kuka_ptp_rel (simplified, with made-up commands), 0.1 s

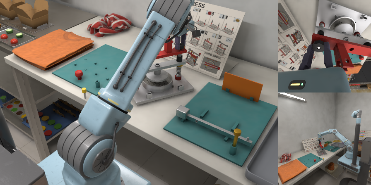R joints 5 48 35 67 -52 86 -83, 672 130 1032, 0 -1 -100, -100 4 0, 29. Torso joints 534. Base. Camera -248 -421 1580, 62 51 -59, 63 -78 -2

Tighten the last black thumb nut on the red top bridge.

PTP_REL {A1 -1.49, A2 -0.06, A3 -2.33, A4 -0.83, A5 1.47, A6 0.12, A7 10.40}
GRIP(0.8)
